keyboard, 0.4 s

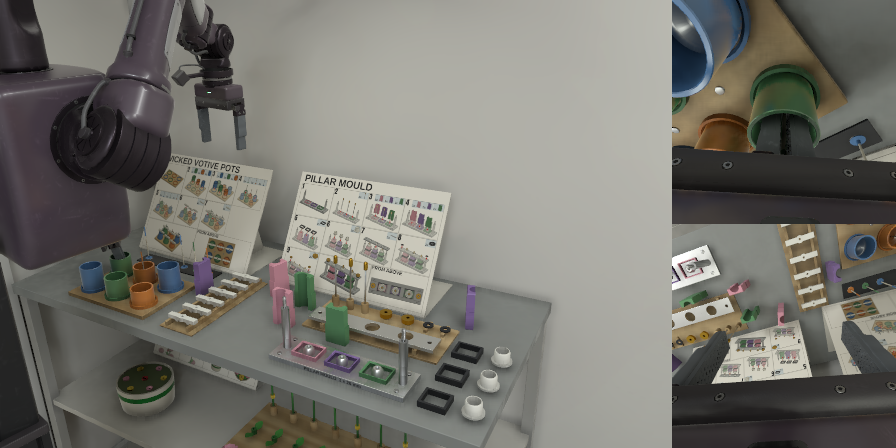R -255 308 1296, 0 100 0, -75 0 67, 110. L -597 692 1489, 21 98 5, -25 0 97, 6. Base. Camera 729, -1 37 93, 100 3 0

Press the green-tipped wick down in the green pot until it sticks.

R> w1 L> f3 z2
